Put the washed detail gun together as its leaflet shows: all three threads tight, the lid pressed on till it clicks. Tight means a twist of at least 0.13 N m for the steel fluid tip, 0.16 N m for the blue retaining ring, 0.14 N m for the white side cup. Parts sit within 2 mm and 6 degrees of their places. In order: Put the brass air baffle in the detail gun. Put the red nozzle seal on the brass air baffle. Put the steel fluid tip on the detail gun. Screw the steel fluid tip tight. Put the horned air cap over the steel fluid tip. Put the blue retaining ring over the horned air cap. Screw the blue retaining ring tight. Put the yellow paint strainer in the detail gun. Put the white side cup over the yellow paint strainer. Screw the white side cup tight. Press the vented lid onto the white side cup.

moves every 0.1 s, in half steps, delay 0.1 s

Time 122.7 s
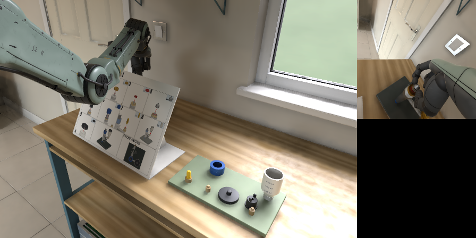C529 R458602514499600505499495600000t513542628i535568631m508554584r487550575e441564399

Rt508504498i495495497
Rt509504497i495495496
Rt508504497i494494496
Rt508505497i495494496
Rt507506497
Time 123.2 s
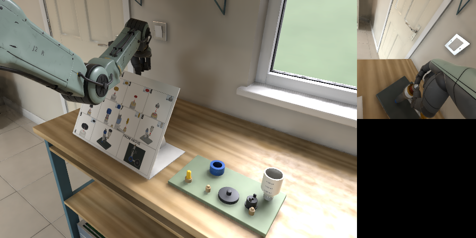C529 R459602514499600505499495600005t520539628i526571631m508554584r487550575e441564399

Rt504499500i499501500
Rt503498500i500503500
Rt502497500i500505500
Rt499498500
Rt493499500i505501500
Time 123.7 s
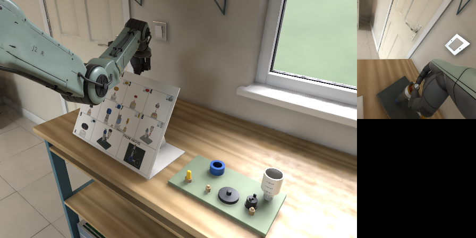C529 R458602514499600505499495600011t524535628i524576631m508554584r487550575e441564399

Rt488501500i510497500
Rt486503500i512495500
Rt491504500i507495500
R500500500t498506499i501494498
Rt505508498i497492497
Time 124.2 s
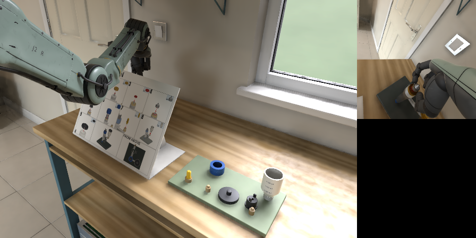C529 R458602514500600505499495600005t509538628i537571631m508554584r487550575e441564399

Rt506509498i495491497
Rt506505499i496493498
Rt506504499i496495498
Rt506504498i495495497
Rt507503498i494495497
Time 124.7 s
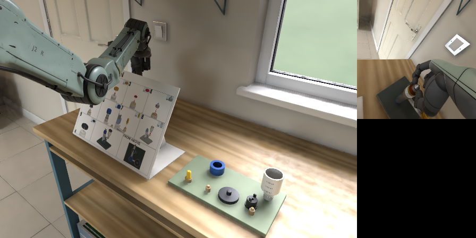C529 R458602514500600505499495600000t513542628i534568631m508554584r487550575e441564399

Rt508504497i494495496
Rt509505497i495495496
Rt509506497i496494496
Ri497494497
Rt506506497
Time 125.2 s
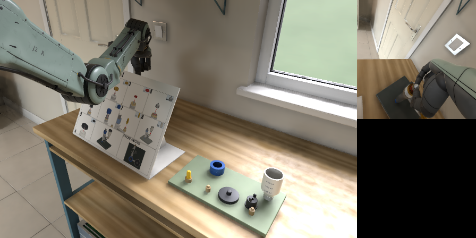C529 R459602514499600505499495600005t522538628i525571631m508554584r487550575e441564399

Rt502499500i499501500
Rt502497500i500505500
Rt501497500
Rt496498500i503503500
Rt490500500i508499500
